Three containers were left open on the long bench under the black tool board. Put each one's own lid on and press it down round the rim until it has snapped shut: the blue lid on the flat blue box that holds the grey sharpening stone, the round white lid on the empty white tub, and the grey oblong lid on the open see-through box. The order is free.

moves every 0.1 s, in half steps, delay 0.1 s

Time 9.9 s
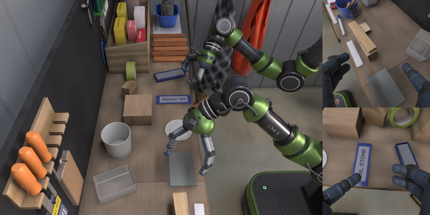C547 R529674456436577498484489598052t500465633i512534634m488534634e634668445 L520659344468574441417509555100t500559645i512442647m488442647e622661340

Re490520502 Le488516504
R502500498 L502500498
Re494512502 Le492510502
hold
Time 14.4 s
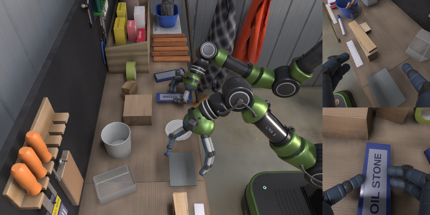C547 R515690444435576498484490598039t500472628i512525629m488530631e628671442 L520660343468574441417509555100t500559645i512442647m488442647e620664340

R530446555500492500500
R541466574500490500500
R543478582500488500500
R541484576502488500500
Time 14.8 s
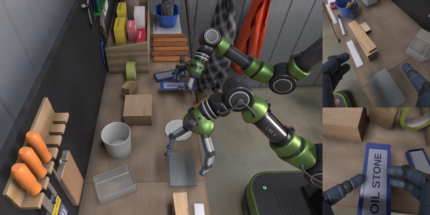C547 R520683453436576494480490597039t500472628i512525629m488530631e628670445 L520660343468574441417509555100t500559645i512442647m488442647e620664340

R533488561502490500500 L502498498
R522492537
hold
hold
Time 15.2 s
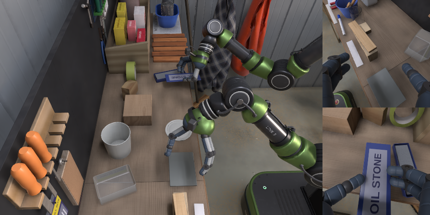C547 R525681463436576491474489596039t500472628i512525629m488530631e629669450 L520660343468574441417509555100t500559645i512442647m488442647e620664340

hold
R487502517500496498500
R472508537502490498500
R456512560502484498500
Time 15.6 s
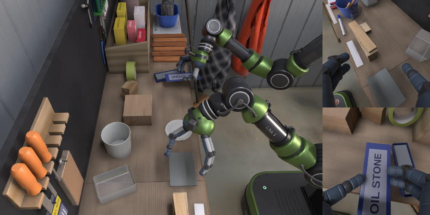C547 R524682465436577491473489596039t500472628i512525629m488530631e628669451 L520660343468574441417509555100t500559645i512442647m488442647e620664340

R451516568504482498500
R447516572504482498500
R449518566504482498500
R464524550504486498500
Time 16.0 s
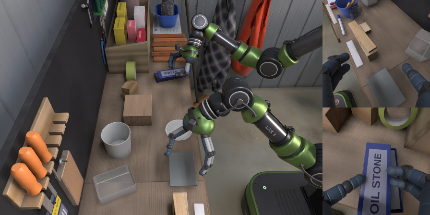C547 R514686478439578484461488592039t500472628i512525629m488530631e615658461 L520660343468574441417509555100t500559645i512442647m488442647e620664340

R481532527
R494530510
R500522502
R502510500
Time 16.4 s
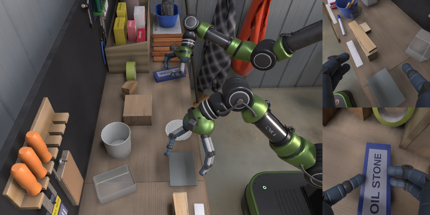C547 R511691482440578483458488590039t500472628i512525629m488530631e611654464 L520660343468574441417509555100t500559645i512442647m488442647e620664340

hold
hold
R502508498
R502516498
R502524498
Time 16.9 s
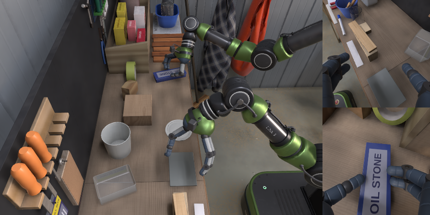C547 R511692482440578483458487590039t500472628i512525629m488530631e612654464 L520660343468574441417509555100t500559645i512442647m488442647e620664340

R502532498
R502538498
R502542500
R502544500
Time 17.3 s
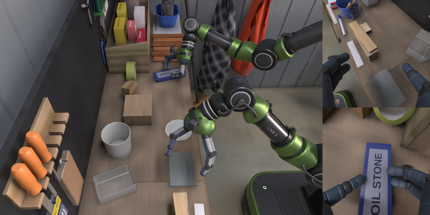C547 R511693482439578483458487590038t500473626i512525629m488532630e611654464 L521659343468574441417508555100t500559645i512442647m488442647e620664340

R502544502
hold
R502540502
R502528502
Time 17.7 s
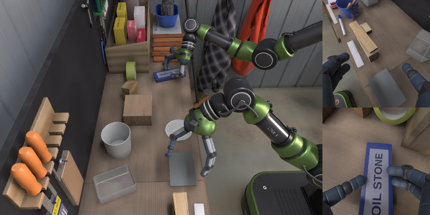C547 R511693482440578483459488590038t500474625i512525629m488533630e611654464 L521659343468574441417508555100t500559645i512442647m488442647e620663340

R502516502
R502504502
R504496502
R504496500
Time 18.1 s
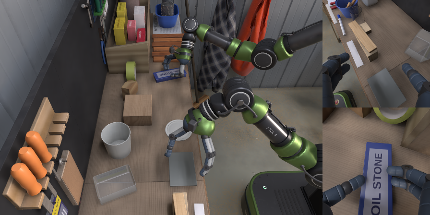C547 R511692482441579483458488590039t500472626i512525629m488532630e611654464 L520660343468574441417509555100t500559645i512442647m488442647e620664340

hold
R504498498 L504498498
hold
hold
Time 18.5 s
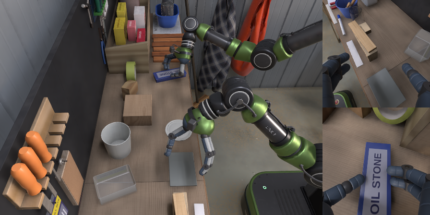C547 R511692482441579483458488590039t500472628i512525629m488531631e611654464 L520659343468574441417509555100t500559645i512442647m488442647e620664340

R502498498m500496499
R502496498t500501500m500499500
Rt500499500i500501500m500501500
R502494498t500497500i500502500m500502501
R502492498t500496501i500504500m500504503
R502488498t500494504i500507504m500505505
R502480498i500507504m500502502
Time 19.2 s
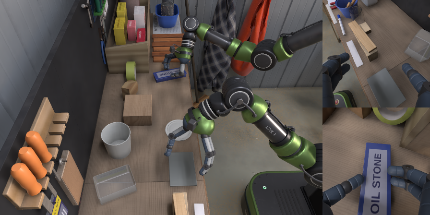C547 R511692482440579483458488590042t500470628i512527630m488532632e612655464 L520660343468574441417509555100t500559645i512442647m488442647e620664340

R502474498
R502478498t500498502
hold
hold
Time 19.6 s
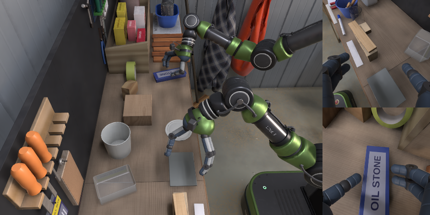C547 R511688482440578483458487590051t500465632i512533633m488535634e611654464 L520660343468574441417509555100t500559645i512442647m488442647e620664340

hold
R490498494500498502500t500504497i500496497m500496497
R478498491502494504500t500512497i500489497m500488497
R465498487504492504500i500489498
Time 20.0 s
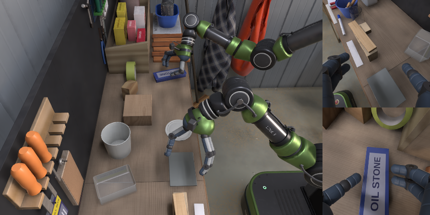C547 R509688482440578483457487589045t500468631i512530632m488531632e610653464 L520660343468574441417509555100t500559645i512442647m488442647e620664340

R459500484506492504500t500509498i500490499m500490498
R455500484506492504500t500506499m500494499
R459502484506492504500t500502499i500499499m500498499
R469506487504494504500t500507497i500496498m500495498
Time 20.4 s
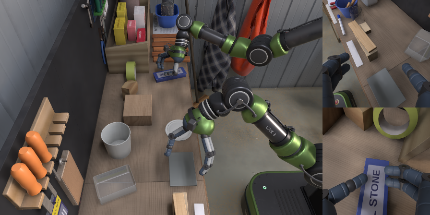C547 R502689480439577482453483587026t500478629i512521631m488521631e604648464 L520660343468574441417509555100t500559645i512442647m488442647e620664340

R482514491t500502499i500498499m500499499
R494520496t500505498i500495499m500496499
R500522498t500499502i500499501m500500501
R502518498t500502500i500499500m500499500
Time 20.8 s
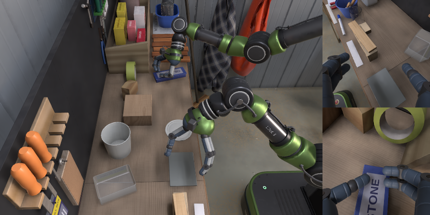C547 R499691479438577482452482586019t500482628i512518629m488518629e602646464 L520660343468574441417509555100t500559645i512442647m488442647e620664340

R504516498t500498502i500501501m500501502
R502510498t500497502
R502500498t500496503i500501501
R502488498m500501503
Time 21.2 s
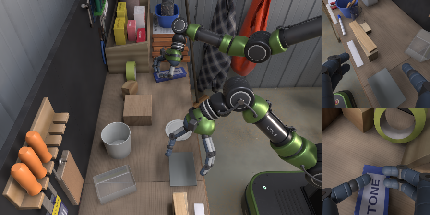C547 R499691479438577482452481586019t500482628i512518630m488519629e602645465 L521659343468574441417509555100t500559645i512442647m488442647e620664340

R506480500t500496503m500501503
R528478505500504500500t500496502
R553484514500510502500t500499500m500499500
R575490521500514502500t500501499m500499499
